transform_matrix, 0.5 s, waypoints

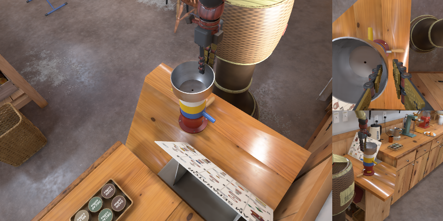R -11 -492 310, -1 -6 -100, 22 97 -6, 26. Base. Camera 209 -1047 921, -35 43 -83, 87 49 -11
matrix: -0.975 0.222 -0.011 -0.011 0.222 0.973 -0.058 -0.492 -0.002 -0.059 -0.998 0.310; gripper: 0.026
base: 0.000 0.000 0.000

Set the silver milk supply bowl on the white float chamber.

matrix: -0.975 0.222 -0.012 -0.011 0.222 0.974 -0.054 -0.490 -0.001 -0.056 -0.998 0.347
base: 0.000 0.000 0.001
